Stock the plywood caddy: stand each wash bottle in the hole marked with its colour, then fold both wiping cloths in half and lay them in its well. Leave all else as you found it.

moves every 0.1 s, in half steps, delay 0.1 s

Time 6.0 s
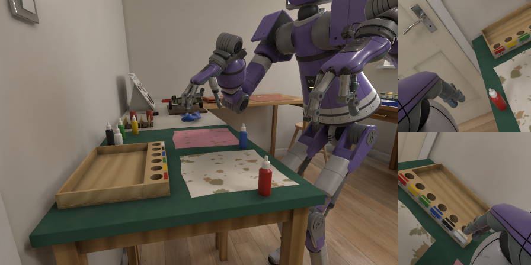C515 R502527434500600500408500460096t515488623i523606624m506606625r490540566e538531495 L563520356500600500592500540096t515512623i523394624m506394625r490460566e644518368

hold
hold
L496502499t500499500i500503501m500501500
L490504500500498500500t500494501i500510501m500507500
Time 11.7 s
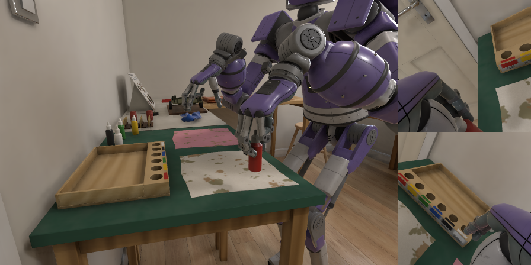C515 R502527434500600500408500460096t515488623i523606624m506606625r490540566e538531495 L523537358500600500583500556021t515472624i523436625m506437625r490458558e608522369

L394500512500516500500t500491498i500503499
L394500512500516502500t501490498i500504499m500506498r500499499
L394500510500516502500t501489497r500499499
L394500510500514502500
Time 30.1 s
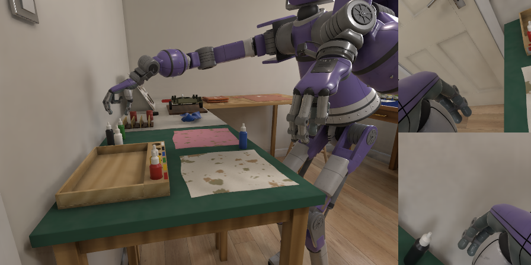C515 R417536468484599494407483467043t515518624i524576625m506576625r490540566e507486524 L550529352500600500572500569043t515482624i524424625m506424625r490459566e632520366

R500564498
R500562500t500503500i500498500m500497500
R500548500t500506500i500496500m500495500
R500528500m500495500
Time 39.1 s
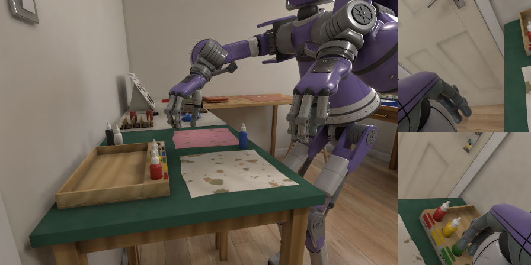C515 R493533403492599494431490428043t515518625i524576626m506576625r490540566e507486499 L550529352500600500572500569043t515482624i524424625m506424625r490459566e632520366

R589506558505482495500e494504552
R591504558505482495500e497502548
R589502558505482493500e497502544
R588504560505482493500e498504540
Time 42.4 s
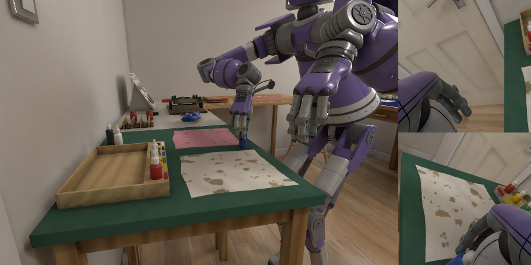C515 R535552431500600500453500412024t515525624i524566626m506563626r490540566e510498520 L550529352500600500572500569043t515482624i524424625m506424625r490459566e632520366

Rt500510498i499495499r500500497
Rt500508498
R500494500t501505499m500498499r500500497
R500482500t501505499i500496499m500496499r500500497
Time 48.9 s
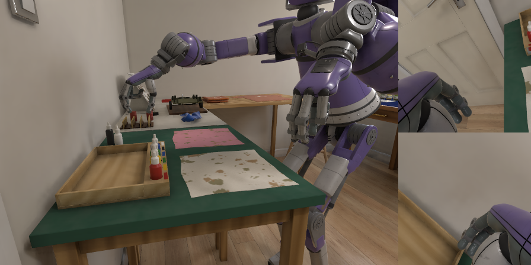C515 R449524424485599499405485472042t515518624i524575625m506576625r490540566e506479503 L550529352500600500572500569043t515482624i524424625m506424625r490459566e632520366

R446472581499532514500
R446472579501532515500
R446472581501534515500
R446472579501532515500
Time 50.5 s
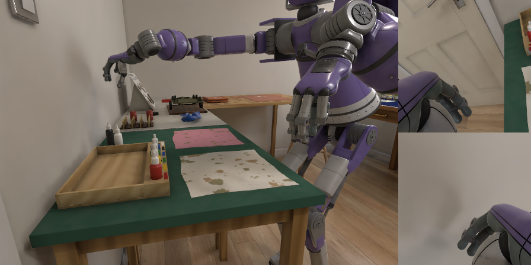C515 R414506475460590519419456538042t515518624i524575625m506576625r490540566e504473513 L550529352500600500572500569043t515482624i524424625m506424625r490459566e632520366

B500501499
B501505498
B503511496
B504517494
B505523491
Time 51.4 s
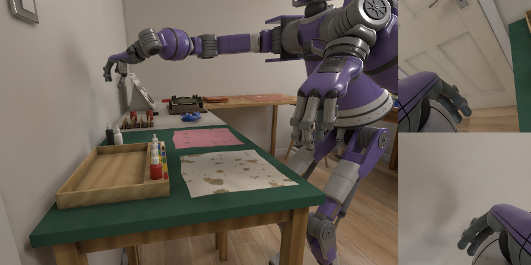C515 R417506468461590520420456541042t515518624i524575625m506576625r490540566e509473501 L547528340500600500575500566043t515482624i524424625m506424625r490459566e629520349

B509537485
B509537486
B509535487
B508533487
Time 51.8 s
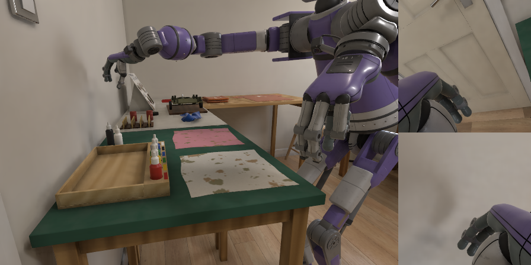C515 R419506461462590522422456544042t515518624i524575625m506576625r490540566e513473490 L544529327500600500578500563043t515482624i524424625m506424625r490459566e626520332

B507531488
B506528489
B506523491
B505517493
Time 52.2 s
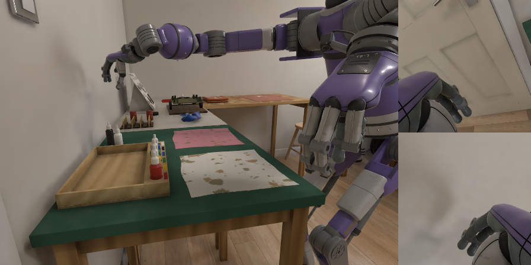C515 R421506455463590523424456547042t515518624i524575625m506576625r490540566e515473482 L541529317500600500580500560043t515482624i524424625m506424625r490459566e624520320

B503511495
B501505498
hold
hold
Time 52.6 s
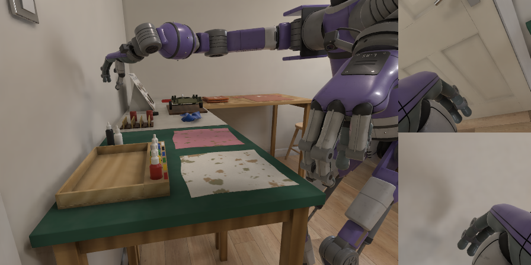C515 R421506453463590524424456548042t515518624i524575625m506576625r490540566e516473479 L540529314500600500580500559043t515482624i524424625m506424625r490459566e623520317

hold
hold
hold
R500502500 L500502500
R500516500e500540498 L500514500e500512500
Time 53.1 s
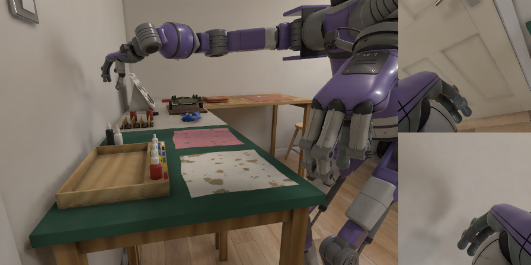C515 R421506453463590524424456548042t515518624i524575625m506576625r490540566e516473479 L540529314500600500580500559043t515482624i524424625m506424625r490459566e623520317

R500534498500500498500e499578496 L500532500500500498500e500528500
R500552500e499600494 L502546500e502542500
R498554500e502598492 L500550500e504546501
R500554502e502594490 L500552500e504546501
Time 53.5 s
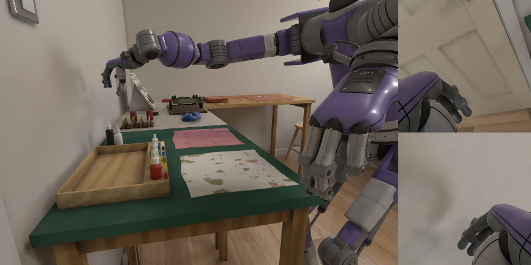C515 R421514453464590524423457548043t515518624i524575625m506576625r490540566e516492478 L540536314501600500580499559043t515482624i524424625m506424625r490459566e624528318

R500544502e502582490 L500546500e502544500
R500544500e502578488 L500544500e502544500
R500542500e503574486 L498542500e500542500
R500538500e503574484 L498538500e500538498
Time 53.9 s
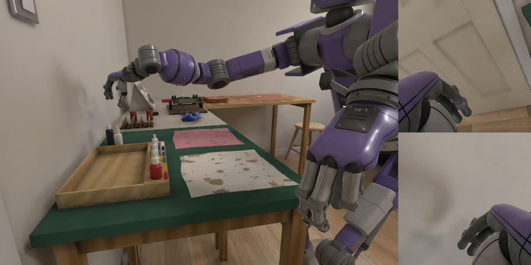C515 R421524453464590524424457548043t515518624i524575625m506576625r490540566e516508476 L540546314501600500580499559043t515482624i524424625m506424625r490459566e624537318

R500526500500500502500e504570480 L500528500500500502500e497536495
Re504556478 L500514500e497524495
hold
hold
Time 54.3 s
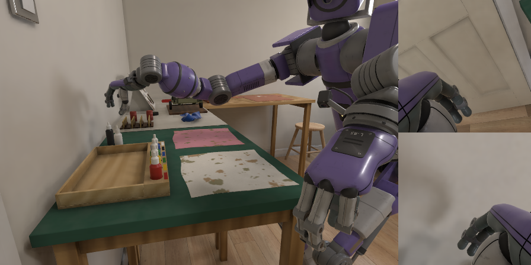C515 R421528453463590523424457548043t515518624i524575625m506576625r490540566e517519472 L540551314500600500580500559043t515482624i524424625m506424625r490459566e623542317

hold
hold
R492504498
R482506497
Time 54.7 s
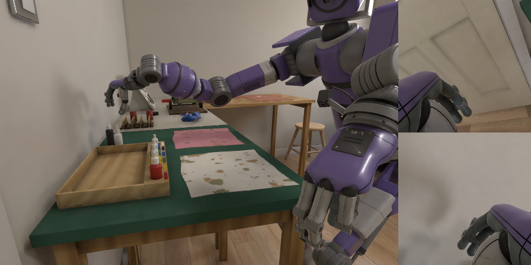C515 R421528453463590523424456548043t515518624i524575625m506576625r490540566e517519472 L540551314500600500580500559043t515482624i524424625m506424625r490459566e623542317

R469514492500502500500
R463522491
R469534492
R480544496
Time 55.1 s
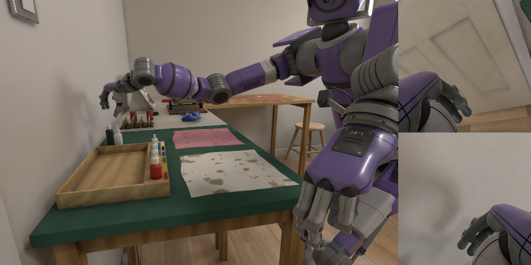C515 R414532452464590524424457549043t515518624i524575625m506576625r490540566e515515465 L540551314500600500580500559043t515482624i524424625m506424625r490459566e623542317

R490558498
R496566499
R500566500
R500556500t500504500i499497500m500497500
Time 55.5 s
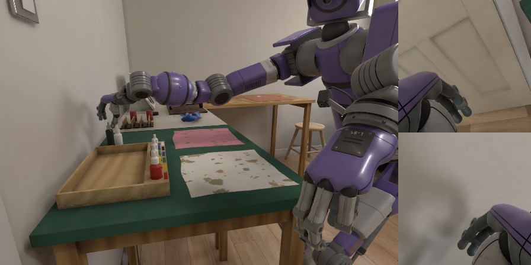C515 R412544452464590524424456549043t515518624i524575625m506576625r490540566e517518462 L540551314500600500580500559043t515482624i524424625m506424625r490459566e623542317

R502542500t500506500i499495500m500495500
R500526500m500495500
Rt500502500i500499500m500499500
R500504500t500506499i500498500m500497499r500500499
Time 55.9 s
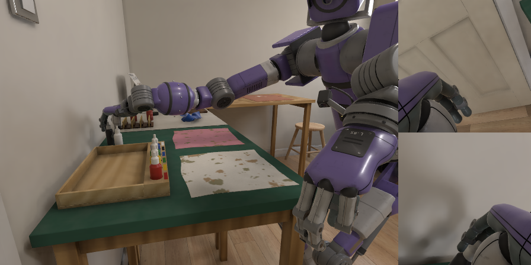C515 R413552452463590524424456549033t515523624i523571625m506571625r490540566e518520461 L540551314500600500580500559043t515482624i524424625m506424625r490459566e623542317

Rt501511498i500495499m500495499r500500497
Rt501509498i500496499m500496499
Rt500508498i500496499m500496499r500500497
Rr500500497
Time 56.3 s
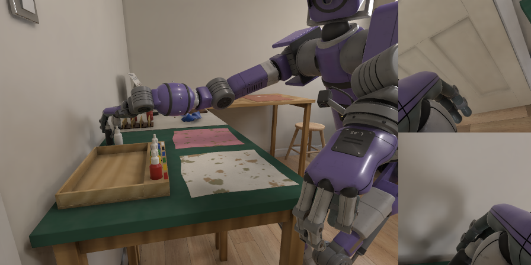C515 R413552452463590524424456549024t516529623i524569625m506568625r490540563e518520461 L540551314500600500580500559043t515482624i524424625m506424625r490459566e623542317

Rt500507499i499495500m500496499
Rm500496499r500500497
Rt501508498i499495499m500495499
R500500500t501509498i500494499m500495499r500501497
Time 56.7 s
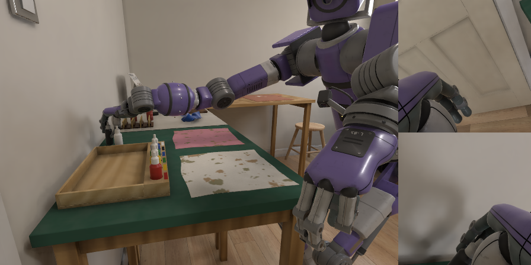C515 R413552452463590524424456549023t515529624i523568625m506567625r490540560e518520461 L540551314500600500580500559043t515482624i524424625m506424625r490459566e623542317

Rm500495499
Rr500501498
R500494500
R500484500
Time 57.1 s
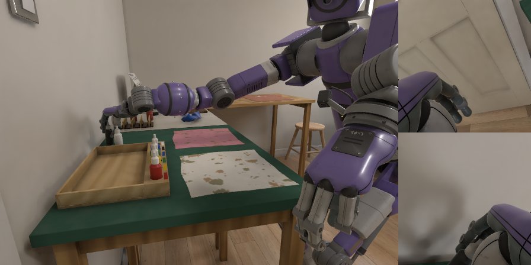C515 R413552452463590524424456549023t515529624i524567625m506566625r490541557e518520462 L540551314500600500580500559043t515482624i524424625m506424625r490459566e623542317

R500462500t501511498i499494499m500495499r500501499
R500438500
R500418500
R503408496
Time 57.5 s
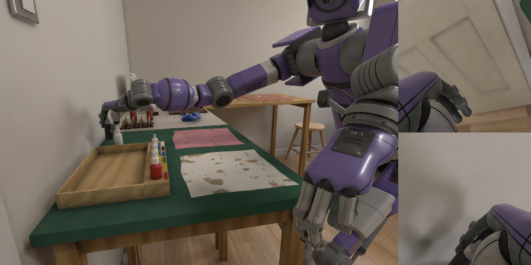C515 R413542452463590524424456549022t515529625i524566626m506565625r490542556e516517463 L540551314500600500580500559043t515482624i524424625m506424625r490459566e623542317

R510416490500494500500
R524436482500488498500
R538458471500480498500
R555480458501474496500e512534541
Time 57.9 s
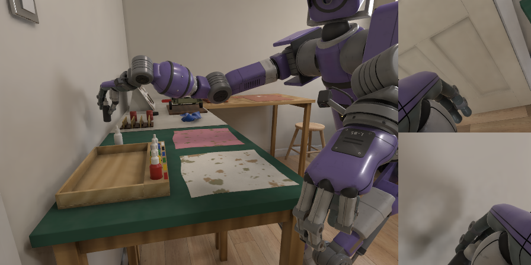C515 R416526449462590522421457544022t515529625i524566626m506565625r490542556e516516467 L540551314500600500580500559043t515482624i524424625m506424625r490459566e623542317

R565496449501468496500e516540544
R572500445499464496500e519540538
R572502445499464494500e518536532
R572502445499464494500e515528525
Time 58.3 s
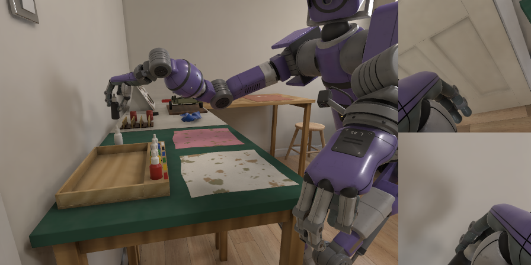C515 R430524438460591512412458524022t515529625i524566626m506565625r490542556e519524475 L540551314500600500580500559043t515482624i524424625m506424625r490459566e623542317

R572504443499462494500
R573502441499462494500
R570502442499464494500t502512496r500501500
R572500443499464494500
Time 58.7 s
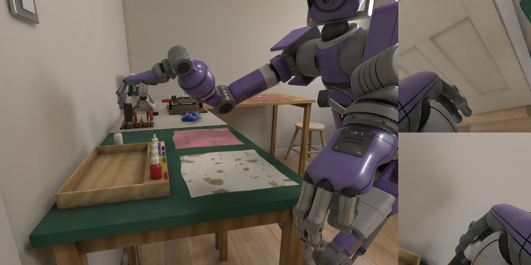C515 R445525426461592502408461500022t515529625i524566626m506565625r490543556e523530479 L540551314500600500580500559043t515482624i524424625m506424625r490459566e623542317

R570502444499464494500
R565504449499466494500
R556512454497472495500e509512506
R541524465499478496500
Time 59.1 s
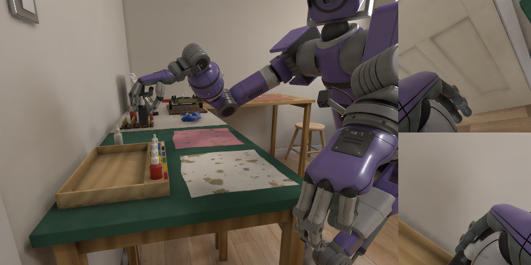C515 R460525414465593493410464477022t516529624i524566626m506565625r490543556e525533480 L540551314500600500580500559043t515482624i524424625m506424625r490459566e623542317

R522532480498488498500
R510532492498494498500
R505524497
hold
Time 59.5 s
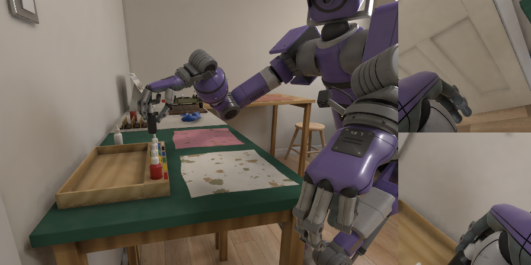C515 R464531410467594489411466470022t516529624i524566626m506565625r490543556e527536481 L540551314500600500580500559043t515482624i524424625m506424625r490459566e623542317

R500504500
hold
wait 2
R500506500
R500516502
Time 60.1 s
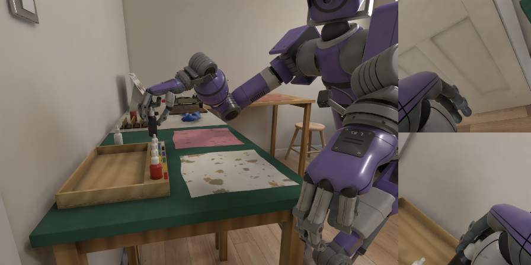C515 R464532410467594489411466470022t516529624i524566626m506565625r490543556e527536481 L540551314500600500580500559043t515482624i524424625m506424625r490459566e623542317

R501532504501500496500
R503542505499500494500t501511497i499494498
R503540505
R501530504498500498500
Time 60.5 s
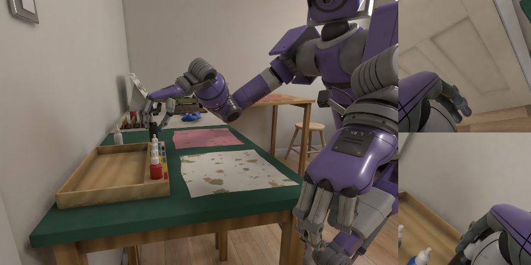C515 R464539411470595489410468470022t516529624i524566625m506565625r490543556e530539483 L540551314500600500580500559043t515482624i524424625m506424625r490459566e623542317

R502526502
R500524500500500498500
R500528500
R500530500
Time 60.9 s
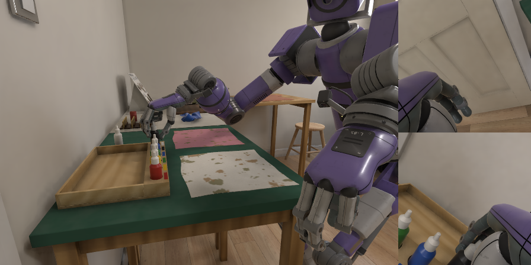C515 R465545411471595489410469470022t516529624i524566625m506565625r490543556e532541484 L540551314500600500580500559043t515482624i524424625m506424625r490459566e623542317

R500526500
R500518500
R500508500
hold
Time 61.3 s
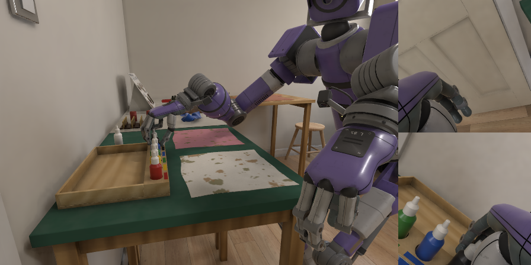C515 R465550411471595489410469470022t516529624i524566625m506565625r490543556e534543484 L540551314500600500580500559043t515482624i524424625m506424625r490459566e623542317

R500500500
hold
Rt500508498i499495499m500496499
Rt500503500i500498500m500499500
Rt500499500i500501500m500501500
Rt500499500i500502500m500502500
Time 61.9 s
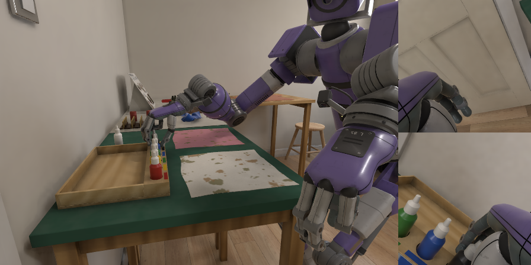C515 R465550411471595489410469470023t515528624i524566626m506566625r490543556e534543484 L540551314500600500580500559043t515482624i524424625m506424625r490459566e623542317

Rt500499500i500502500m500502500
Rt500498500i500503500m500503500
Rt500497500i500503500m500504500
hold
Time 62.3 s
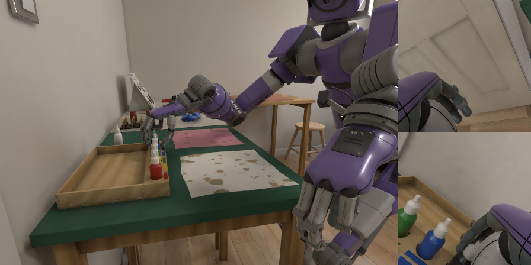C515 R465550411471595489410469470028t515526624i524569625m506569625r490543556e534543484 L540551314500600500580500559043t515482624i524424625m506424625r490459566e623542317

Rt500498500r500499502
Rr500498504
Rt500498500i500501500m500501500
R500490500t500494500i500505500m500505500r500499505
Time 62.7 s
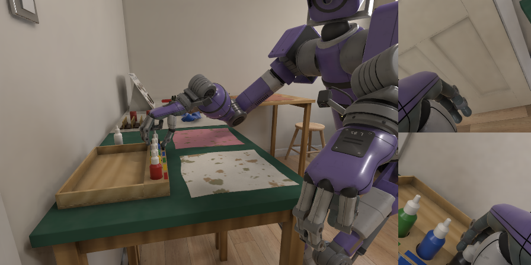C515 R465550411471595489410469470032t515524624i524571626m506571625r490542559e534543484 L540551314500600500580500559043t515482624i524424625m506424625r490459566e623542317

R500476500r500499505
R500452500r500499505e480478498
R500436502
R491436506500500498500r500500502
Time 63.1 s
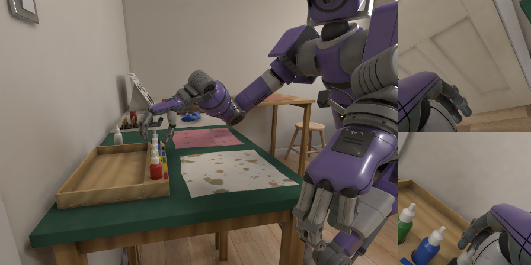C515 R465543411471595489410469470043t515518624i524576626m506576625r490540565e530539484 L540551314500600500580500559043t515482624i524424625m506424625r490459566e623542317

R477448512501502494500
R456468526504504491500
R435486538505506487500
R421500550505508483500
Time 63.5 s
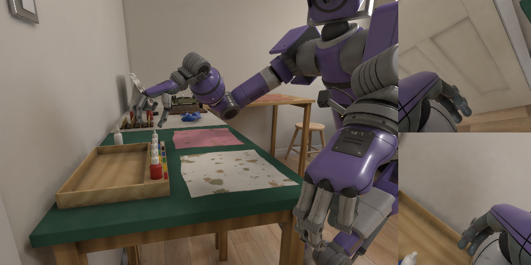C515 R458534415476597491408474471043t515518624i524576626m506576625r490540566e525532482 L540551314500600500580500559043t515482624i524424625m506424625r490459566e623542317

R410502554506510481500
R407504557508510481500
R408504555508510481500
R415504551505510483500
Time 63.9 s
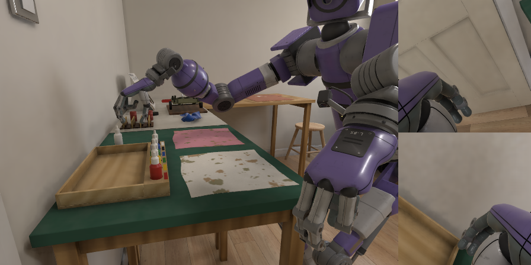C515 R440534427490599497403489477043t515518624i524576626m506576625r490540566e518521477 L540551314500600500580500559043t515482624i524424625m506424625r490459566e623542317

R428504543505508487500
R449502531504506491500
R470502519503504496500
R486500508502502500500
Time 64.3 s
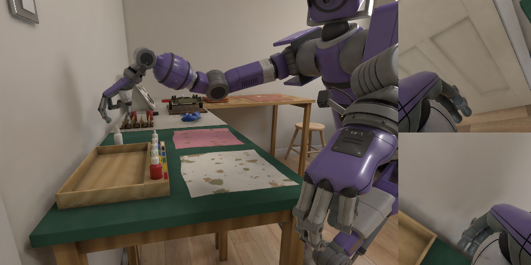C515 R427535435500600499402500482043t515518624i524576626m506576625r490540566e514510471 L540551314500600500580500559043t515482624i524424625m506424625r490459566e623542317

R495500503
hold
hold
R498508500
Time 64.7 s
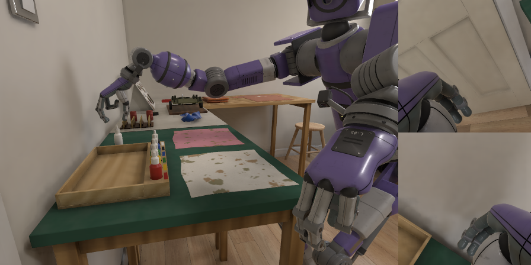C515 R426535436500600500402500482043t515518624i524576626m506576625r490540566e514510471 L540551314500600500580500559043t515482624i524424625m506424625r490459566e623542317

R498520500
R498538500
R500552500
R500560500
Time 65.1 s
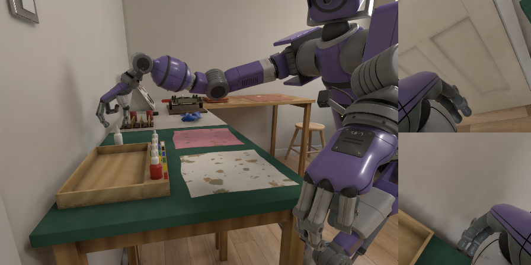C515 R426542436500600500402500482043t515518624i524576626m506576625r490540566e515513471 L540551314500600500580500559043t515482624i524424625m506424625r490459566e623542317

R500556500t500503500i499497500m500497500
R500544500t500505500i499494500m500495500
R500528500t500505500m500495500
Rt500501500i500499500m500499500
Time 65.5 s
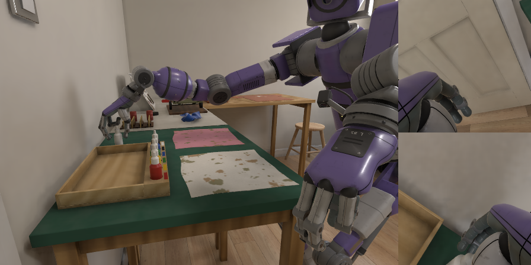C515 R426551436500600500402500482034t515522624i523571626m506572625r490540566e516517471 L540551314500600500580500559043t515482624i524424625m506424625r490459566e623542317

R500502500t500505499i500497499m500497499r500500499
Rt500501500i500499500m500498500r500499500
R500500500t500504500i500495500m500495500
Rm500496500r500500501
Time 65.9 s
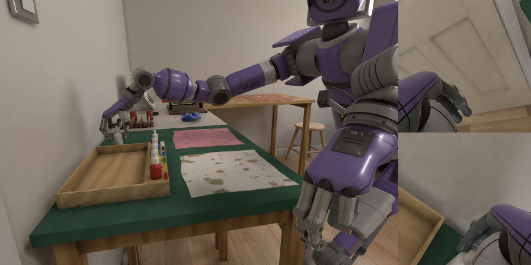C515 R426552436500600500402500482029t515524624i523569625m506569625r490540566e516518471 L540551314500600500580500559043t515482624i524424625m506424625r490459566e623542317

Rt500504500i500495500m500495500
Rt500504500i500495500m500495500
Rt500499500i500495500m500495500
Rt500501500i500499500m500499500
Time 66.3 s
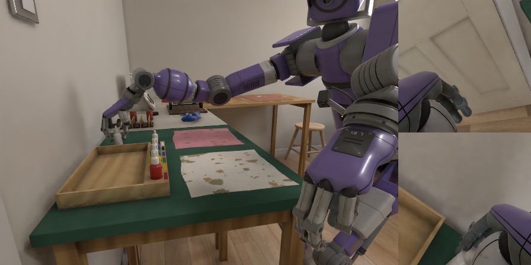C515 R426552436500600500402500482022t515526625i524564626m506563626r490540566e516518471 L540551314500600500580500559043t515482624i524424625m506424625r490459566e623542317

Rt500506498i500499499m500499499r500500499
Rt501512498i500498499m500498499r500500497
Rt501514497i499495498m500496498
Rt501511497i499494498m500495498r500500497
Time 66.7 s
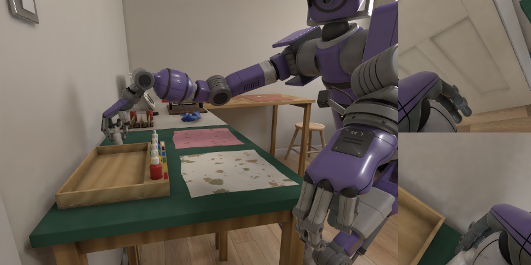C515 R426552436500600500402500482020t515528624i524564625m506563625r490540564e516518471 L540551314500600500580500559043t515482624i524424625m506424625r490459566e623542317

Rt501511497i499493498m500494498r500500497
Rr500500497
Rr500500497
hold
